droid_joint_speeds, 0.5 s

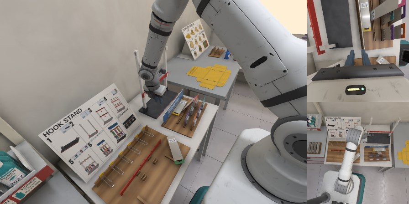R joints 8 46 106 -36 28 -74, 584 -131 901, 4 -28 -96, -99 -14 0, 22. Torso joints 607. Base. Camera 155 319 1415, 56 -53 -64, -73 -67 -8

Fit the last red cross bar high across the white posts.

[-0.45, -0.03, 0.33, -0.39, -0.08, 0.86, 0.80, 0.000, 0.000, 0.000, 0.000]
